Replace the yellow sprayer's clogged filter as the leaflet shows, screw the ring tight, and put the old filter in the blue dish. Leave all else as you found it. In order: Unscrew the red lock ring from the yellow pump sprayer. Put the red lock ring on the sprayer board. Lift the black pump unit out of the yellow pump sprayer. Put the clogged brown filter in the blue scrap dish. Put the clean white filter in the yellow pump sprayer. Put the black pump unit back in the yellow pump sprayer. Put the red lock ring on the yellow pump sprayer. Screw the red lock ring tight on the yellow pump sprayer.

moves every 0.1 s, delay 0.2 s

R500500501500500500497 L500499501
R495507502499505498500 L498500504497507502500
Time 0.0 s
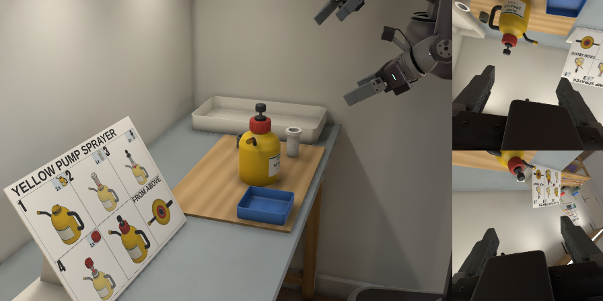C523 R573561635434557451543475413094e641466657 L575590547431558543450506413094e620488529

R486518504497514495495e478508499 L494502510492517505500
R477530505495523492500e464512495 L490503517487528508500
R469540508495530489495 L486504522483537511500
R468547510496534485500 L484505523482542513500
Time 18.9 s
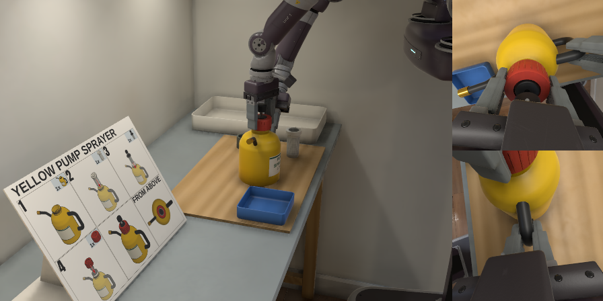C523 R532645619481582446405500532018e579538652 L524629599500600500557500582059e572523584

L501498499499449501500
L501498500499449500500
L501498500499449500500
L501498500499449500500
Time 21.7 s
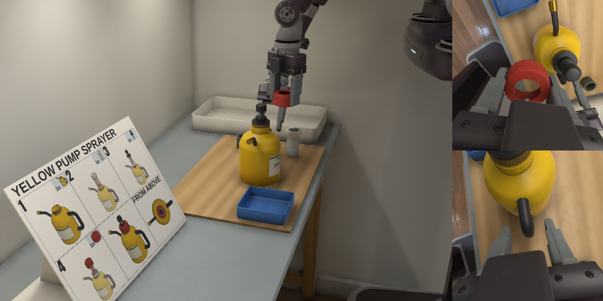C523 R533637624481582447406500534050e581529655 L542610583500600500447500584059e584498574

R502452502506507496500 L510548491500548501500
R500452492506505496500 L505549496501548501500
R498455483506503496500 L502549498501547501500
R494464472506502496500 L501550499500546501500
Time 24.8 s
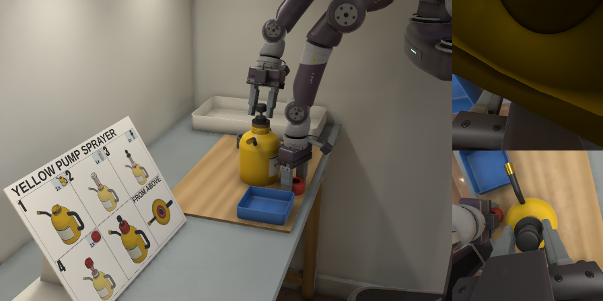C523 R524622598484594469411501546042e581520631 L547669578500600500566500575059e572546574

hold
hold
R502499501
hold
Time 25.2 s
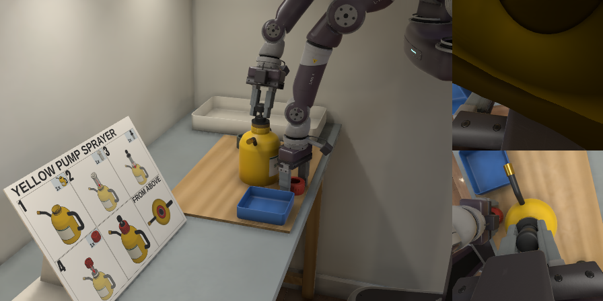C523 R524622598484594469411501546029e582520631 L547669579500600500566500575076e572546574

hold
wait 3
L500499501
hold
hold
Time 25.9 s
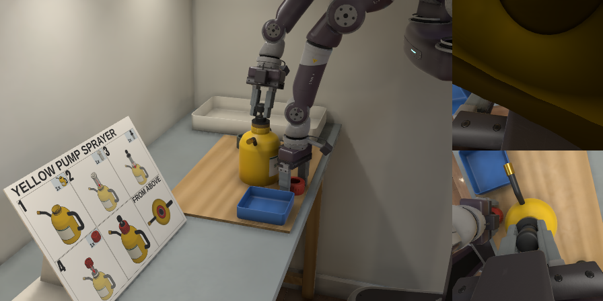C523 R524622598484594469411501546029e582520631 L547669579500600500566500575076e572546574

hold
R501487501 L501485500
R501473501 L501470500500499501500
R502458500 L501457501500497502500
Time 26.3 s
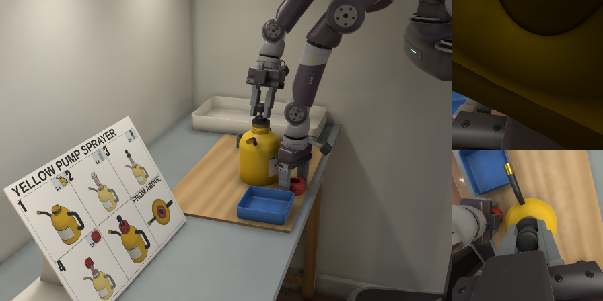C523 R524620598484594469411501546029e582519631 L547667579500600500566500575076e572544574

R501452502501501500500 L501450501501494504497
R495454513502509500500 L501445501502490506500
R489464525504518500500 L500445501502487507500
R482479536505523501500 L497445503503486507500
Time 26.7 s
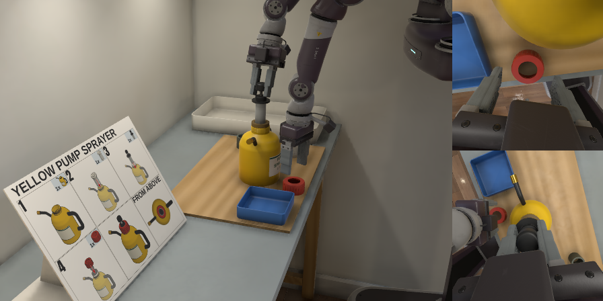C523 R523602600482594471414500551029e586505633 L546647579493600502559503581073e575524574

R478492542505526502500 L493447507503487507500
R477500545504528502500 L484453516504488507500
R477503546504528502500 L475461525505490507500
R477504548502528502500 L469477532505492507500
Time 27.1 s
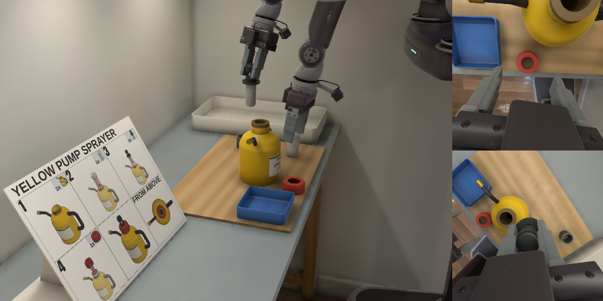C523 R514597616473595485438495578029e586503638 L542625582481598504542504590073e583505574

R477505549498528502500 L466491536505493507500
R476504548496527502500 L472501531505495506500
R477504546495525502500 L480503522504497504500
R483503538496520502500 L491502511502498502500
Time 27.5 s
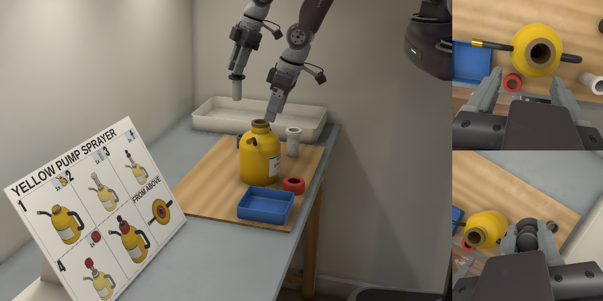C523 R504599636468595496473495596029e582508645 L529620595471595508532501595073e582506579

R489502526497515502500
R495500513 L502499500
R499499504500503501500
hold
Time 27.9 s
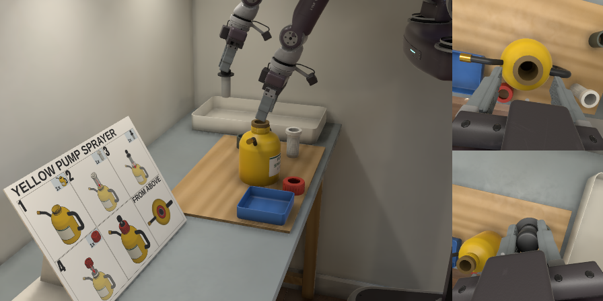C523 R498601648465594498495500600029e579513651 L526621598470595510531500595073e581508581

R501500500500500500500
hold
hold
R502498500
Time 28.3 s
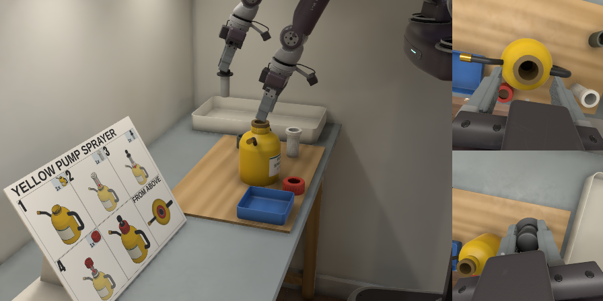C523 R498601648465594499496500600029e579513651 L526621598470595510531500595073e581508581

hold
L502499499
hold
hold
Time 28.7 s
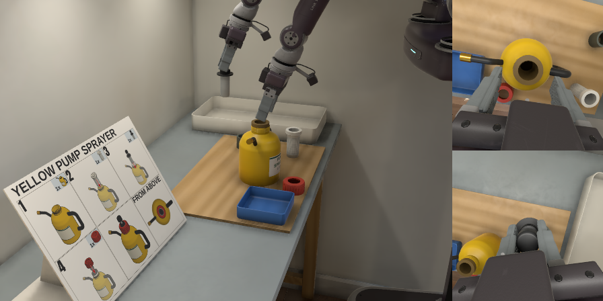C523 R498601648465594499496500600029e579513651 L526621598470595510531500595073e581508581

hold
L499508501500500501495
L496516503500501501490
L496517503500501500500
L497513502
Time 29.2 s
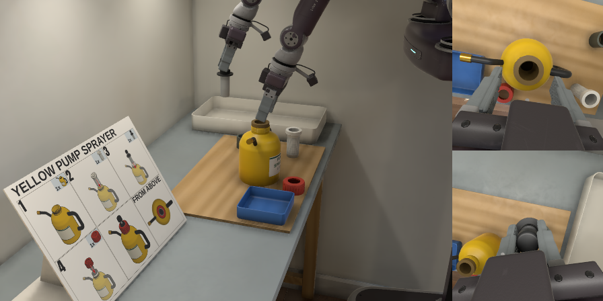C523 R498601648465594499496500600029e579513651 L526623598469595510531500595063e580511581

L499507501
hold
hold
L501499500500500500475
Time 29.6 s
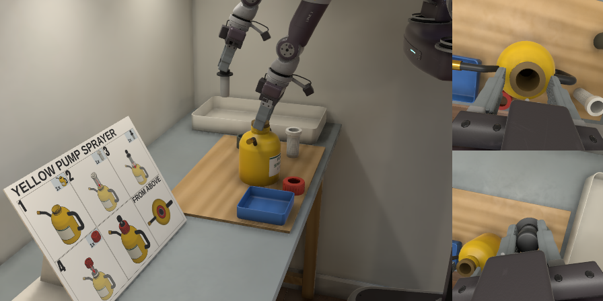C523 R498601648465594499496500600029e579513651 L524628599470595510532500595063e578515582

hold
hold
L501499500
hold
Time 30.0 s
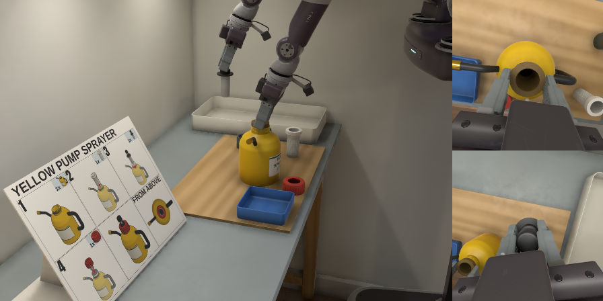C523 R498601648465594499496500600029e579513651 L524628599470595510532500595050e578515582

hold
L501486500
L501473500
L501460500
L502453498
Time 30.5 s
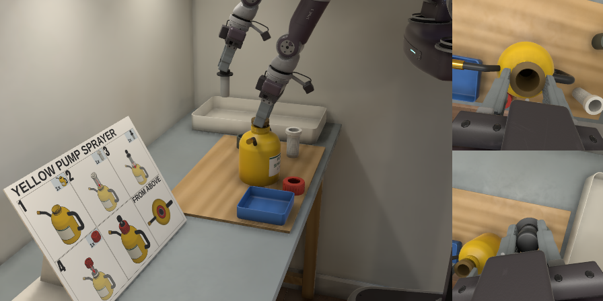C523 R498601648465594499495500600029e579513651 L524623599469595510532500595050e580510581

L502451492500498500500
L502456482500496500500
L502472467500492499500
L502488454500489499500
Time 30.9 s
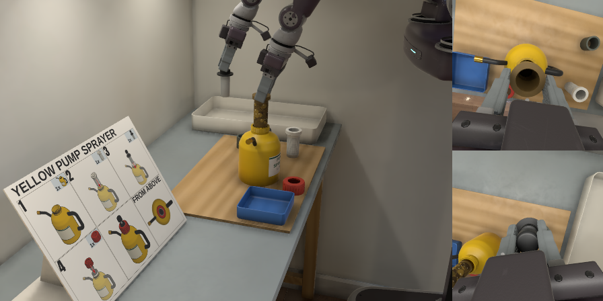C523 R498601648465594499495500600029e579513651 L524604596468594509529500596050e587496577

L502498447500488500500
L502502446499487500500
L502508447499487500500
Re499501500 L503514449499487500500e496511477
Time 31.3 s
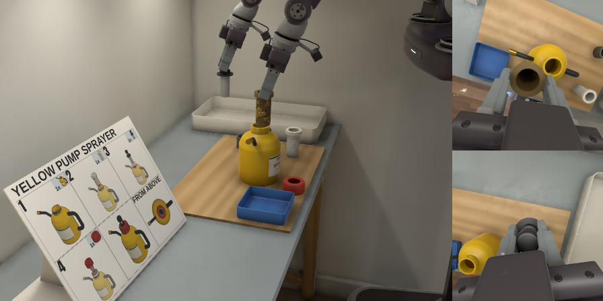C523 R498601648465594499495500600029e579513651 L525601575468595505513499599050e588493567

L503523454499488500500
L503531459499490500500
L502540469500492500500
L502546478500494501500
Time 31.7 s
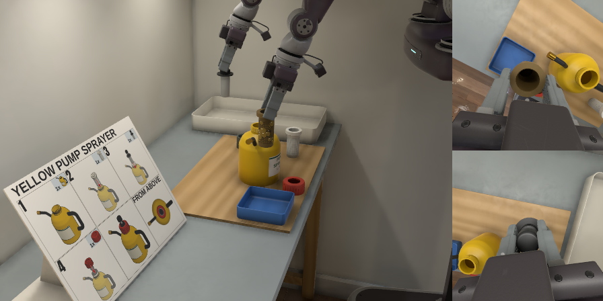C523 R498601648465594499496500600029e579513651 L525611556468595499496500600050e584499558

L502549486
L502547493
L502538497500499500500
L503526499
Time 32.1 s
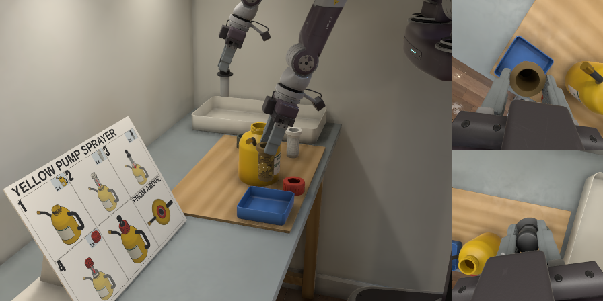C523 R498601648465594499496500600029e579513651 L525631549468595497491500600050e578515555

L502512500500500501500
hold
hold
hold
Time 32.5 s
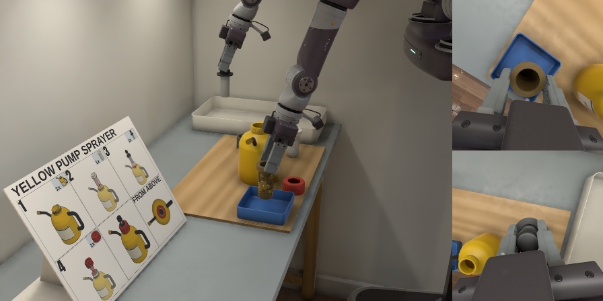C523 R498601648465594499495500600029e579513651 L525638549468595497490500600050e577521554

L501509500
L501518500
L501521500
L502518500
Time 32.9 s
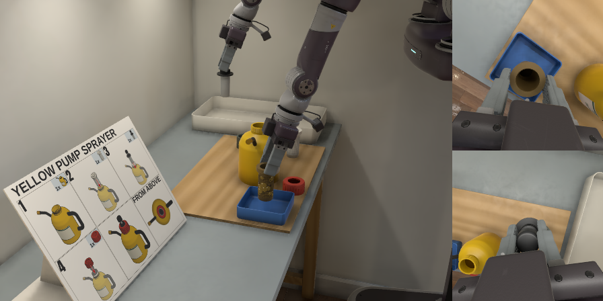C523 R498601648465594499496500600029e579513651 L525642549468595497490500600050e576525554

L502513500
L502508501
hold
hold
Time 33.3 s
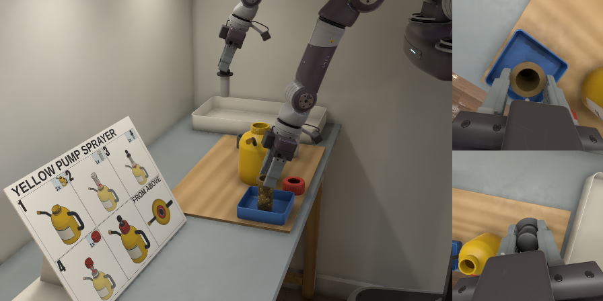C523 R498601648465594499496500600029e579513651 L525648549468595497490500600050e576531554

L501501500
hold
hold
L501499500
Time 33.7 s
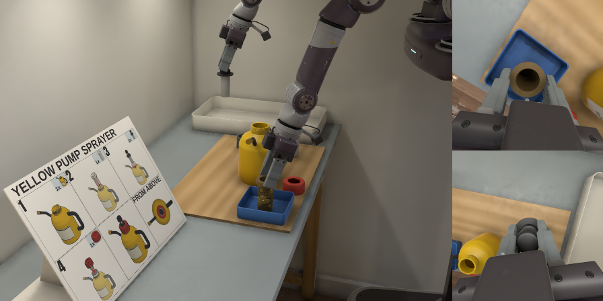C523 R498601648465594499496500600029e579513651 L525648549467595497490500600050e576532554

hold
hold
hold
L501499500500500500520
hold
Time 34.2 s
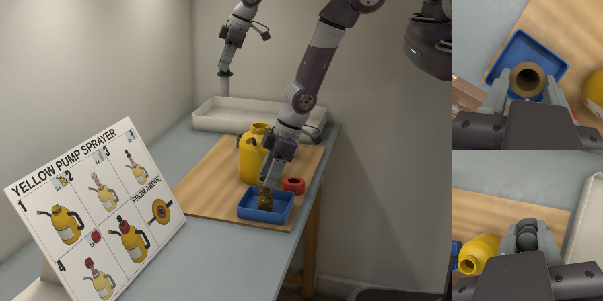C523 R498601648465594499496500600029e579513651 L525648549468595497490500600050e576532554

hold
hold
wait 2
L507486501
L513473504
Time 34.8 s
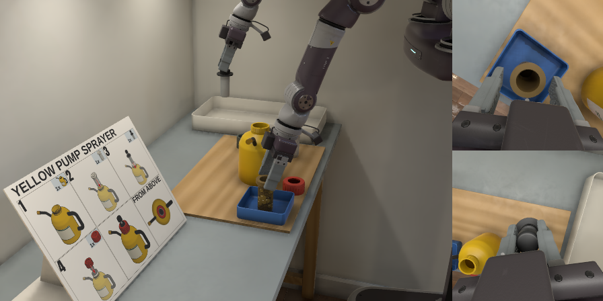C523 R498601648465594499496500600029e579513651 L525648549468595497490500600070e576532554

L519463513500503501500
L523461524500506500500
L524467537500510500500
L523477547500512499500
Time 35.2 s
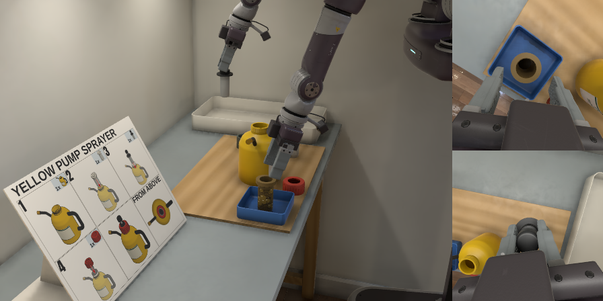C523 R498601648465594499496500600029e579513651 L531637553467594498493500600070e583518558

L521486553500514499500
L520492556500516499500
L519496558500517499500
L519498559501517499500
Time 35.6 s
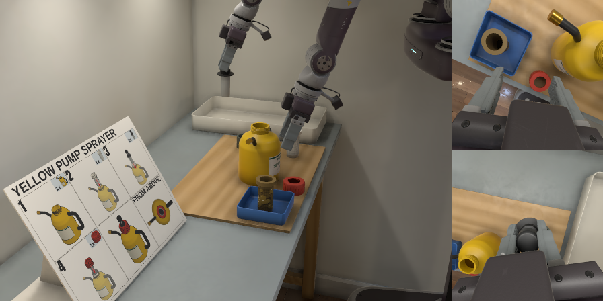C523 R498601648465594499496500600029e579513651 L540628572467594503511500599070e588510569

L519498560501517500500
L519498560501517500500
L519499560500517500500
L518501561500517499500
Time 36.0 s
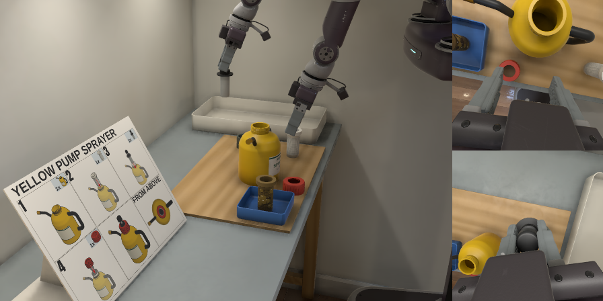C523 R498601648465594499496500600029e579513651 L547628595469594511535500594070e593509581

L517505560500516499500
L516509560501515500500
L513517556501513500500
L509524551501511500500e500529531
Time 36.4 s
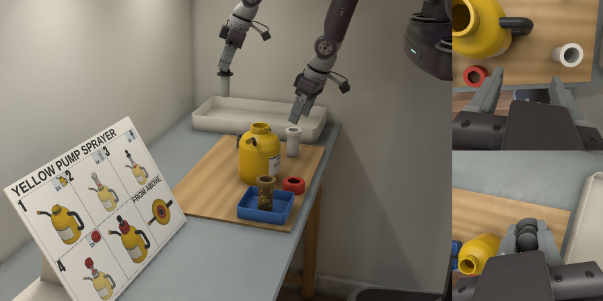C523 R498601648465594499496500600029e579513651 L554630619473595517556500583070e593512595

L504526536500507500500e497530525
L500522521500504500500e496525515
L500513511501502501500
hold
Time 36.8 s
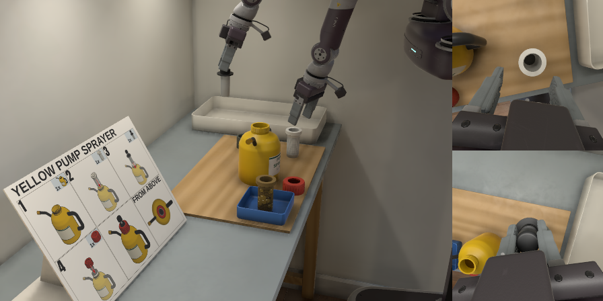C523 R498601648465594499496500600029e579513651 L556640636477595521566500575070e592523605

L502499501
hold
hold
hold
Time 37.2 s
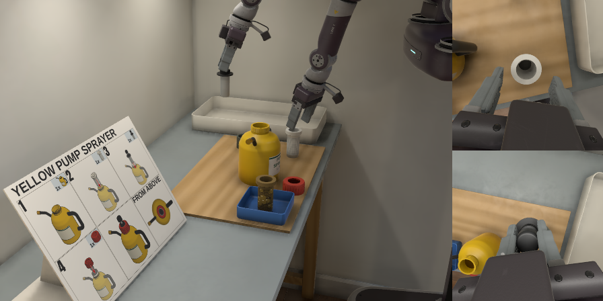C523 R498601648465594499495500600029e579513651 L556642638476595522567500574070e592524606

hold
L500499500
hold
hold
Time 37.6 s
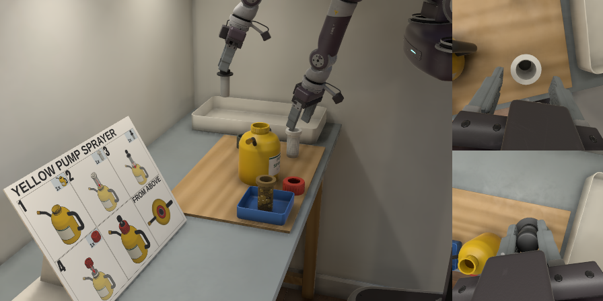C523 R498601648465594499496500600029e579513651 L556642638476595522567500574070e592524606

hold
L498507501500500500497
L495515502500499500493
L495517502
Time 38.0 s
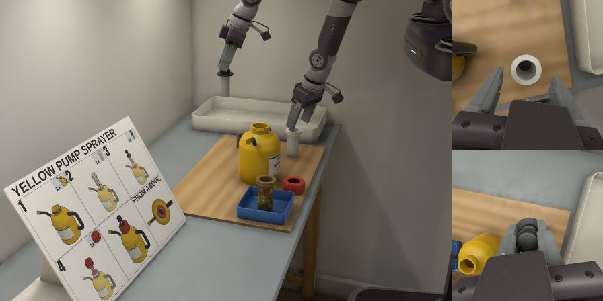C523 R498601648465594499496500600029e579513651 L555643638476595522567500574067e592526606

L497513502500500500500
L499506502
hold
L502499500
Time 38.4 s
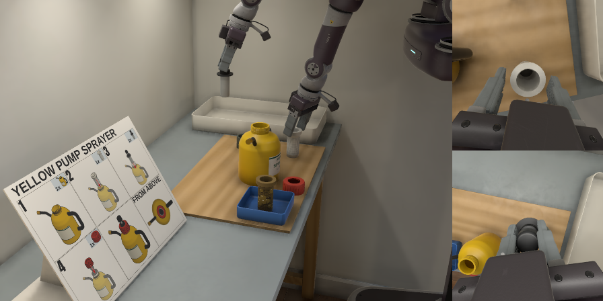C523 R498601648465594499496500600029e579513651 L553649639476595521567500575063e590532607

L502499499500500500475
hold
hold
hold
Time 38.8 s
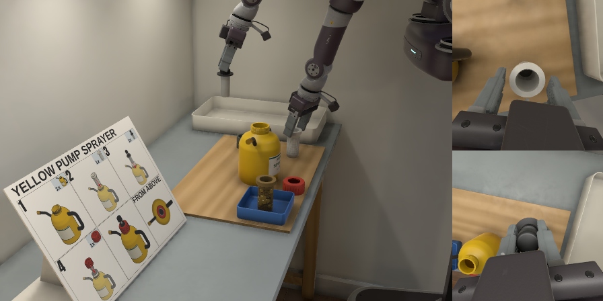C523 R498601648465594499496500600029e579513651 L553649639476595521567500575049e590532607

hold
hold
Re500502500 L501486500e496486503
Re499503500 L501472500e496472503
Re499504500 L500458500e498460501
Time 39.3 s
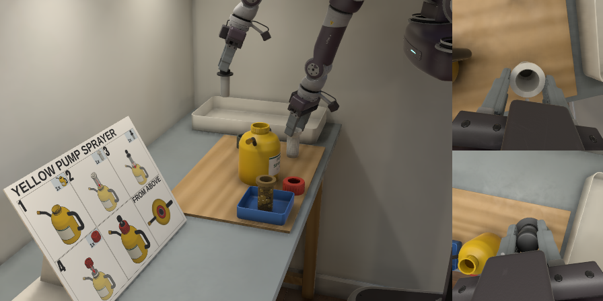C523 R498601648465594499496500600029e579513651 L553647639476595521567500575049e590529607

Re500505500 L501451499e498453500
L500446498
L498446496500499500500
L495447491499497500500
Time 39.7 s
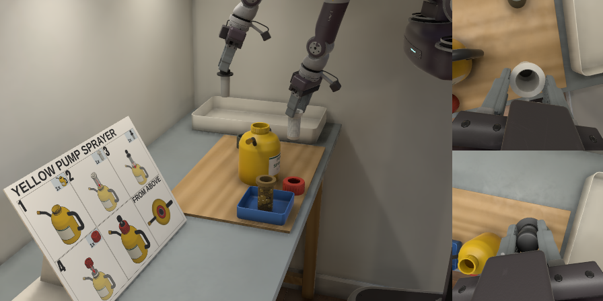C523 R498601648465594499495500600029e579513651 L553628639476595522567500575049e591510606

L491450485499496500500
L484456477499493500500
L479464469500491499500
L473477462500488500500
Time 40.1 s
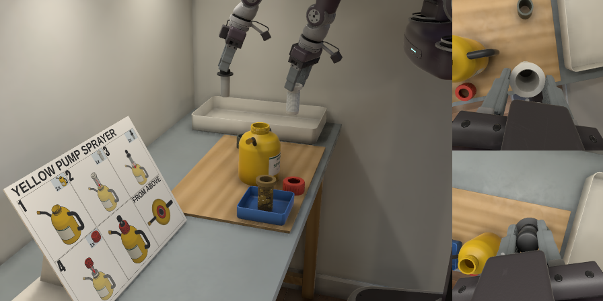C523 R498601648465594499495500600029e579514651 L549607634475595520562500578049e594494599

L469489458499487500500
L468497456499487500500
L468501455500487501500
L470504457500487501500
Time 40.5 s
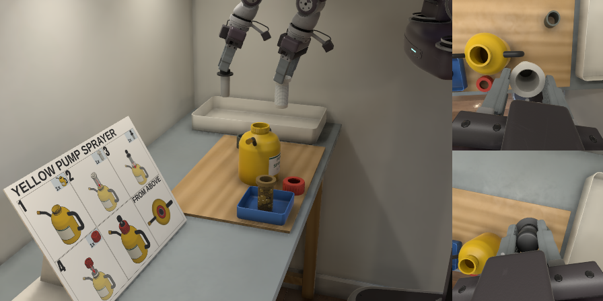C523 R498601648465594499495500600029e579514651 L537602617473595515548500588049e589490589

L473506461499488501500
L480507470499491500500
L488507481500495501500
L495504491500498501500
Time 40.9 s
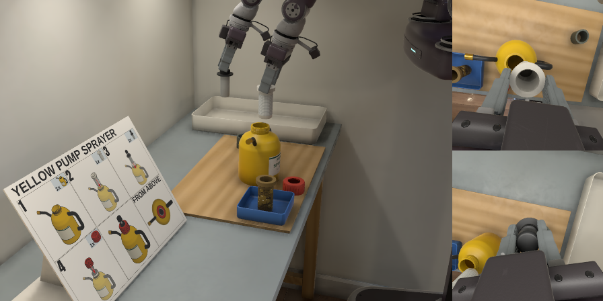C523 R498601648465594499496500600029e580513651 L525605601470595511533500594049e583494582

L499501497
L501499499
hold
L501499500
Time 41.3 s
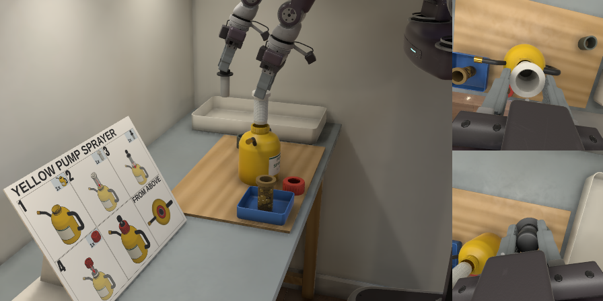C523 R498601648465594499496500600029e580513651 L524606599469595510531500595049e582495580

L501502500
L501505499
L501510499
L501514500
L501522500
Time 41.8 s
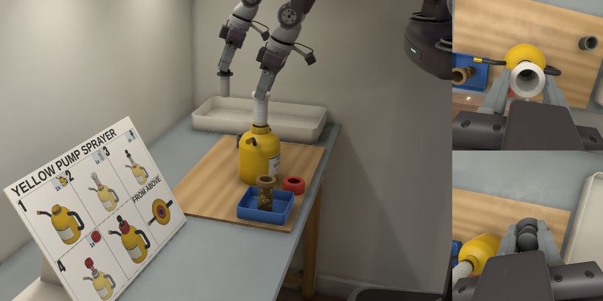C523 R498601648465594499496500600029e580513651 L524608599469595510531500595049e581497581

L501529500
L501532500
L501530500
L502524500
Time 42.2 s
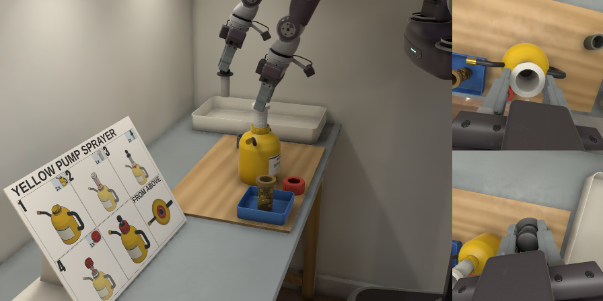C523 R498601648465594499496500600029e580513651 L524618599470595510531500595049e576506582

L502516500
L501507500
hold
hold
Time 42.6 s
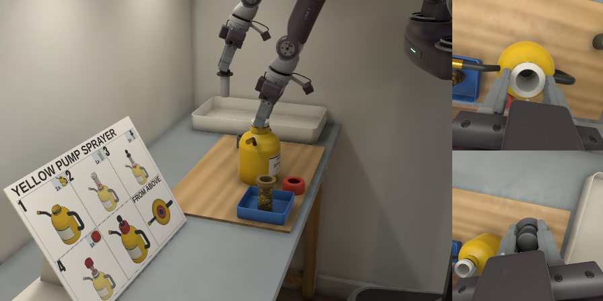C523 R498601648465594499496500600029e580513651 L524628599470595510531500595049e574512583

hold
L501499500500500500521
hold
hold
